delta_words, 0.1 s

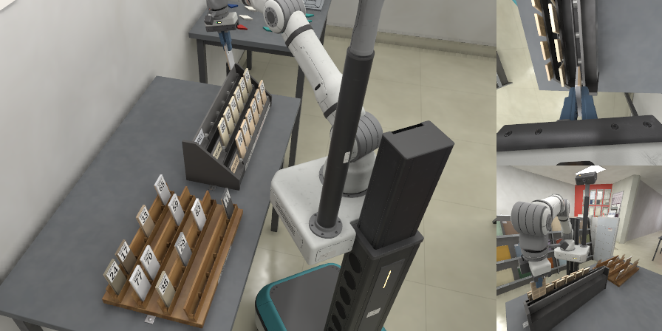R -67 843 1507, 20 98 -6, -95 21 24, 6. Base. Camera 1113, 1 69 72, 100 -1 0

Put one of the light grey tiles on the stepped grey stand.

R right 2 down 6 away 6 tipaway 0 close 6
